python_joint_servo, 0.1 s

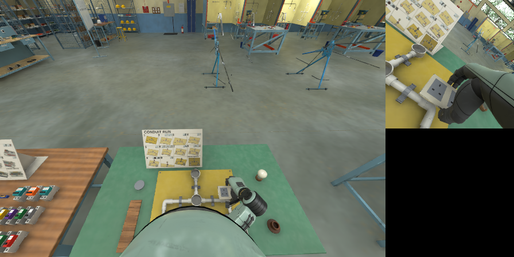R joints 53 -8 121 29 -90 -49, 387 -226 85, -1 0 -100, 100 3 -1, 69, tips 20 13 149, 30 101 150, 8 101 150, -13 51 67. Torso joints 780. Base. Head 0 45. Camera 113 -1 891, 71 0 -71, 0 -100 0
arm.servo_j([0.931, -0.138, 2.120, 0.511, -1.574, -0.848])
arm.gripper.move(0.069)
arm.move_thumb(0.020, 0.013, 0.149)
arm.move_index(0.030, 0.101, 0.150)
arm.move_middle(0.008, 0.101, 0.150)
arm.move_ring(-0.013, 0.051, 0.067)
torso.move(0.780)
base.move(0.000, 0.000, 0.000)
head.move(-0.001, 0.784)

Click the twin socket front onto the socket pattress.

arm.servo_j([0.934, -0.139, 2.121, 0.514, -1.574, -0.850])
arm.gripper.move(0.055)
arm.move_thumb(0.021, 0.036, 0.146)
arm.move_index(0.029, 0.088, 0.149)
arm.move_middle(0.008, 0.088, 0.148)
base.move(-0.046, 0.000, 0.000)
